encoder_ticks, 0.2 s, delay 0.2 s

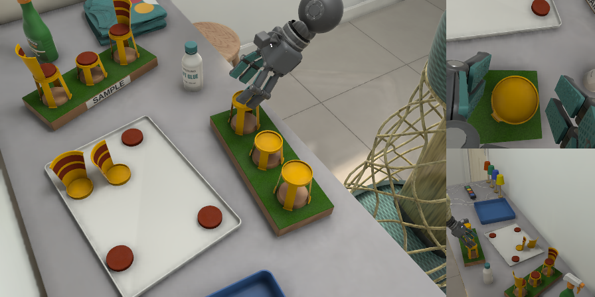R joints 131 34 31 141 46 64 131, 603 -198 157, 61 -16 -78, -26 -97 -1, 76. Torso joints 741. Base. Camera 941 434 797, -26 -58 -77, -91 41 0
3544,2437,2400,3654,2576,2771,3535,76,741,0,0,2048

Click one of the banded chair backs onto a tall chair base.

3590,2442,2380,3529,2735,2586,3311,34,740,0,0,2048
